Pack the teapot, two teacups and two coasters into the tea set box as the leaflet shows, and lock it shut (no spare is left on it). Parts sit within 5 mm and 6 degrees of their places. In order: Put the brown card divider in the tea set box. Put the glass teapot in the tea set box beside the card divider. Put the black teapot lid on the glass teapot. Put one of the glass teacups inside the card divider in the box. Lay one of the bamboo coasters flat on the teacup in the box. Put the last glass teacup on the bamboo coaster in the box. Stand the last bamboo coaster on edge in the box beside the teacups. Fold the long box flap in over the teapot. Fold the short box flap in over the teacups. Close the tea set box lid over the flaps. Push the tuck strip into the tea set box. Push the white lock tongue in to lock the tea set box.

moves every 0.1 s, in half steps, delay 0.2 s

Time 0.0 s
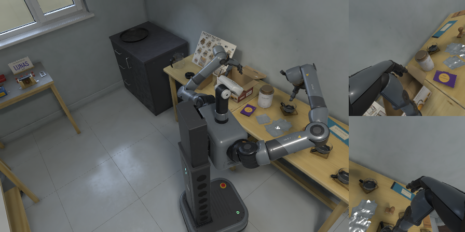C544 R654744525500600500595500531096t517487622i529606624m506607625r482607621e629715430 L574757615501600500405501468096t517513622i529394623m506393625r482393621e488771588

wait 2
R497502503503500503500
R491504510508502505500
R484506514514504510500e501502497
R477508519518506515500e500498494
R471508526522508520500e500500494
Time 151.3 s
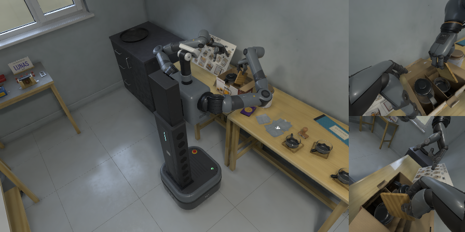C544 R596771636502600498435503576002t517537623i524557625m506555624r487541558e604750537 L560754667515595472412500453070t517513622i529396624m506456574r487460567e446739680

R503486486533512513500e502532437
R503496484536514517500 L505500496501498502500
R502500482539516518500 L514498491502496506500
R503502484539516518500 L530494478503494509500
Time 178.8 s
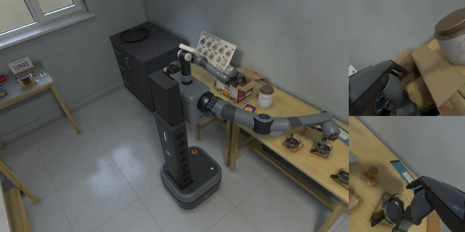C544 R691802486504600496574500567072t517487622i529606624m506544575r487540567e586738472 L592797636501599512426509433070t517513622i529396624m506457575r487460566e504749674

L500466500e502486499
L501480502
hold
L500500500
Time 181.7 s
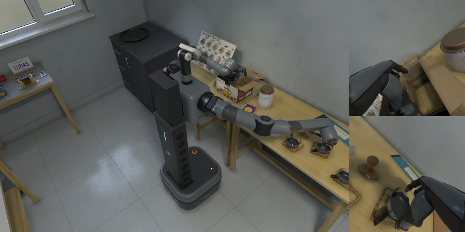C544 R693812485504600496576500565052t516500624i528594626m506544570r487540562e588744474 L592782635501599512426509433070t517513622i529396624m506457575r487460566e505743674

Rm500500497r500501497
R500496500 L497498503
R500484500m500500497r500501498 L490496519498504501500
R497464503 L482492537496508501500
R487436518499498498500 L467484568492514501500
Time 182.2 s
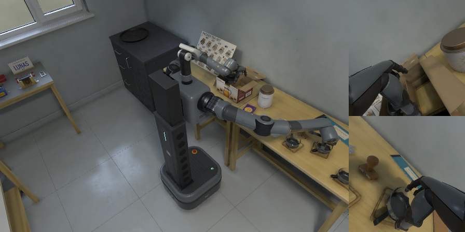C544 R693812485503600496576500565052t516500624i528594626m506544566r487541558e588744474 L592782636501599512426509433070t517513622i529396624m506457575r487460566e505743674

R478414532499496498500t503516501m500501499r500501499 L454480594490518502500
R465408549500494500500 L445476606488520502500
R454416566501492502500 L448478602488520502500e381470519
R448430579501492502500e463436486 L463482578492516501500
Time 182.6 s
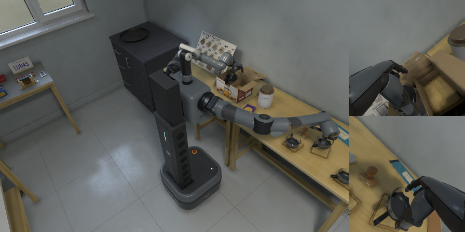C544 R692803487504600496576499565052t516500624i528594626m506544564r487542557e585736471 L587780646501600508421506439070t517513622i529396624m506457575r487460566e489741681

R446442584501492502500 L478486549494510500500
R445448587500492500500 L489494523
R440460591501492502500 L496500508
R441462594503492501500
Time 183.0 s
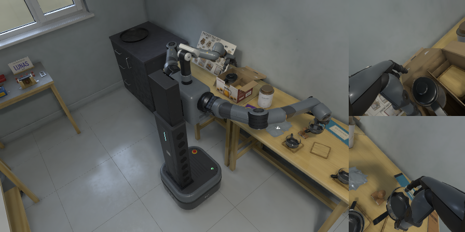C544 R682785502504600496572499569053t517500624i528594626m506545563r486542556e577722468 L577775665500600501414501450070t517513622i529396624m506457575r487460566e469735683

R440466597503492501500
R437470596500492500500
R438474598500492500500
R436478598501492502500
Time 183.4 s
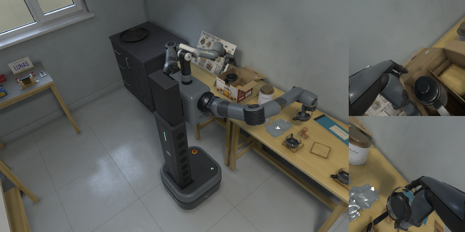C544 R667776525504600497567500574053t517500624i528594626m506545563r486542556e572715467 L577775667500600500413500451070t517513622i529396624m506457575r487460566e468735683

R436480598501492502500
R437482600502492499500
R438486598502492499500
R436488598500492500500
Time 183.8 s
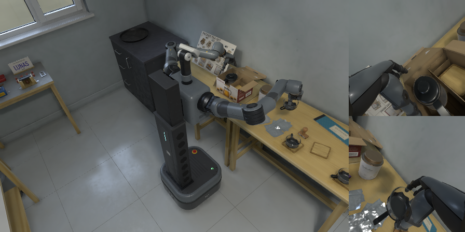C544 R655771543504600497563500577053t517500624i528594626m506545563r486542556e572715467 L577775666500600500413500450070t517513622i529396624m506457575r487460566e468735683

R436490598500492500500
R437492600503492501500
R437494600503492501500
R437496600500492500500e565566561
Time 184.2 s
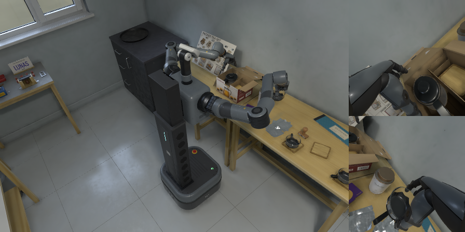C544 R639768567504600497558500581053t517500624i528594626m506545563r486542556e580724470 L577775666500600500413500450070t517513622i529396624m506457575r487460566e468735683

R435496601500490500500e561556573
R435498601500490500500e555544580
R435502601502492499500
R437506600502492499500
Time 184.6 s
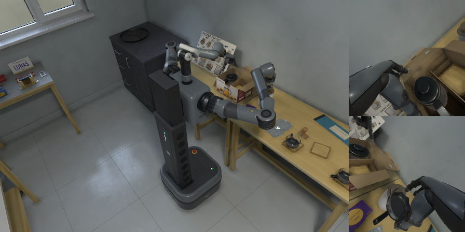C544 R626768589504600498553500585053t517500624i528594626m506545563r486542556e594739482 L577775666500600500413500450070t517513622i529396624m506457575r487460566e468735683

R436510598501492502500
R436512598501492502500
R436516598502492499500
R442522590502492499500
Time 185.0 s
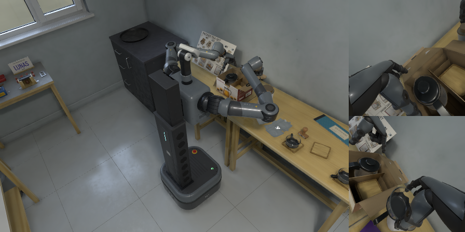C544 R612769611504600498548500588053t517500624i528594626m506545563r486542556e603747503 L577775666500600500413500450070t517513622i529396624m506457575r487460566e468735683

R449526576502494499500
R466524551500496500500
R480520531
R492510514503498501500
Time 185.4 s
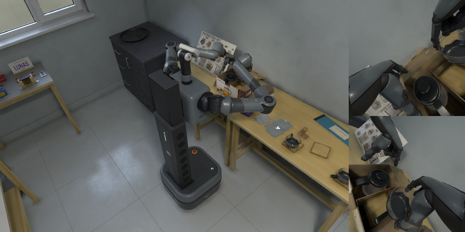C544 R599774631504600498543500590053t517500624i528594626m506545563r486542556e605751523 L577775667500600500413500450070t517513622i529396624m506457575r487460566e468735683

hold
hold
hold
R499502498
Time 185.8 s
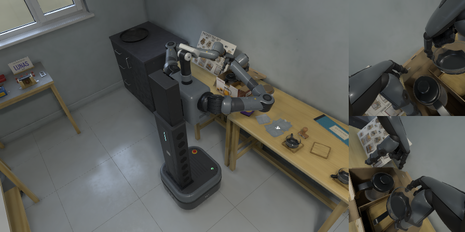C544 R597777635504600499542500591053t517500624i528594626m506545563r486542556e605753527 L577775667500600500413500450070t517513622i529396624m506457575r487460566e468735683

R499510498499498503500
R499526498t501516501
R502542499501500502500
R500552500e498518488
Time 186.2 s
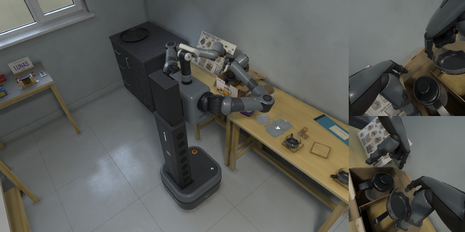C544 R596777635503600499541500591053t517500624i528594626m506545563r486542556e605753527 L577775667500600500413500450070t517513622i529396624m506457575r487460566e468735683

R498552501
R497552499
R499548498
R497540497
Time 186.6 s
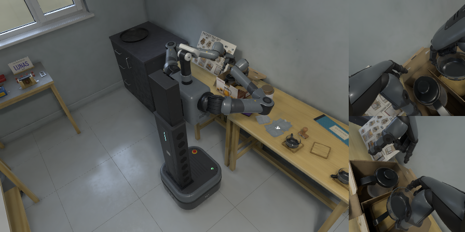C544 R597788635502600499541500591053t516500624i528594626m506545563r486542556e604757525 L577775666500600500413500450070t517513622i529396624m506457575r487460566e468735683

R497530497
R495520498
R497514499t502512501i499489501
R497510499t501504501i500496501
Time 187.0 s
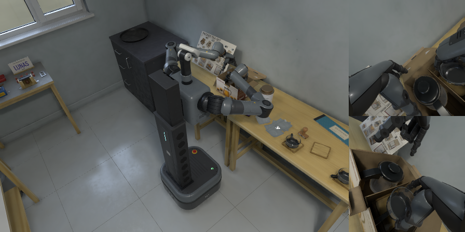C544 R596797634502600499541500591053t516500624i528594626m506545563r486542556e603761524 L577775667500600500413500450070t517513622i529396624m506457575r487460566e468735683

Rt500499500i500501500
Rt500499500i500501500
R500498500t500499500i500501500
Rt500498500i500502500
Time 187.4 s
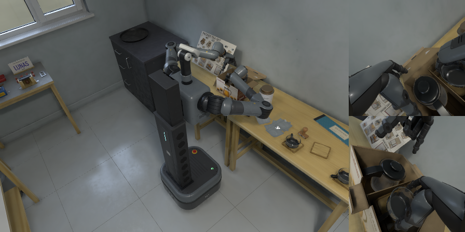C544 R596799634502600499541500591055t516499624i528595626m506545563r486542556e603763524 L577775667500600500413500450070t517513622i529396624m506457575r487460566e468735683

Rt500494500i500505500m500500502r500499502
Rt501490498i501508498m500499505r500499505
Rm500500506r500499505
Rm500500506r500499506
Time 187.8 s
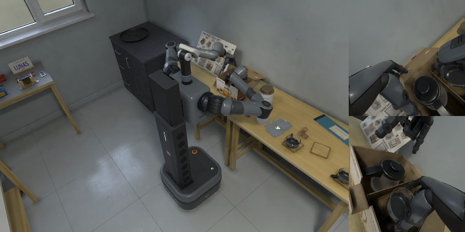C544 R596799634502600499541500591059t516496624i528598625m506545563r486542556e603763524 L577775667500600500413500450070t517513622i529396624m506457575r487460566e468735683

Rm500500506r500499505
Rr500499504
Rm500499503r500500503
hold
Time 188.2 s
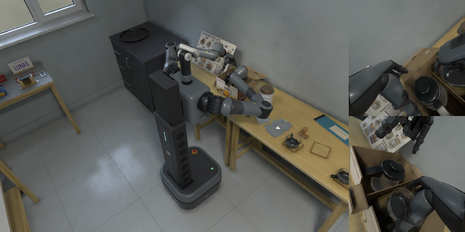C544 R596799634502600499541500591071t517487622i529605623m506545571r487540564e603763524 L577775666500600500413500450070t517513622i529396624m506457575r487460566e468735683

Rm500500501
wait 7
R500498500
R500484500
R500466500
R499446498
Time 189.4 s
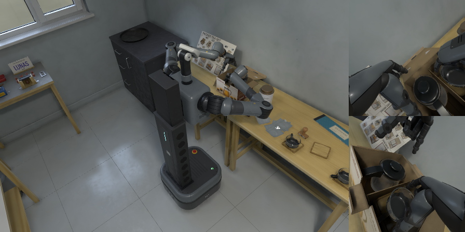C544 R596799634502600499541500591071t517487622i529605623m506544575r487540567e603762524 L577775666500600500413500450070t517513622i529396624m506457575r487460566e468735683

R500432500
R500440500
R500456500
R500478500
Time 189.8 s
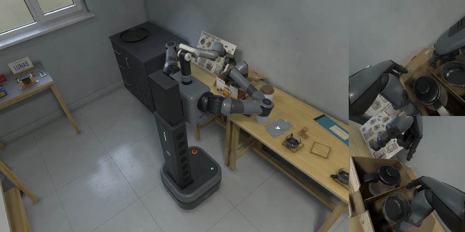C544 R596788634502600499541500591071t517487622i529605623m506544575r487540567e604758525 L577775666500600500413500450070t517513622i529396624m506457575r487460566e468735683

hold
hold
R500500500
hold
hold
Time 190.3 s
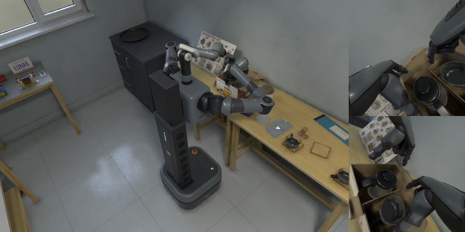C544 R596782634502600499541500591071t517487622i529605623m506544575r487540567e605756526 L577775666500600500413500450070t517513622i529396624m506457575r487460566e468735683

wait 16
R501498497
R508494486
R517492472500502500500e502488471
R532488450500504500500e501484446
R548486427499504498500e497482424
R558488408499504498500e490480404
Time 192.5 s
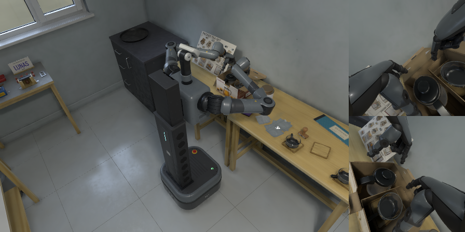C544 R597782631502600499542500591071t517487622i529605623m506544575r487540567e605755523 L577775667500600500413500450070t517513622i529396624m506457575r487460566e468735683

R563492400500506500500
R567496398498506501500
R565498399498506501500
R565500399499506498500
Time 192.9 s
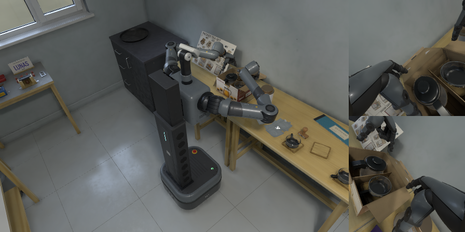C544 R611779610503600499546500589071t517487622i529605623m506544575r487540567e603750503 L577775666500600500413500451070t517513622i529396624m506457575r487460566e468735683

R565502399499506498500
R565504399498506501500e446440422
R566504401498506501500e441428434
R566506401500506500500
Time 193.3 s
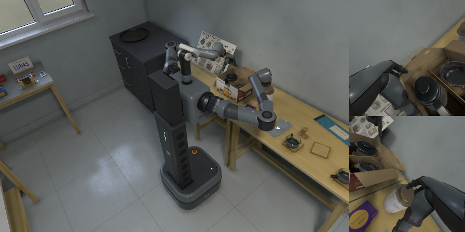C544 R626779588504600499549499587071t517487622i529605623m506544575r487540567e594742481 L577775666500600500413500451070t517513622i529396624m506457575r487460566e468735683

R566508401500506500500
R565510399497506499500
R565514399497506499500
R566516401500506500500
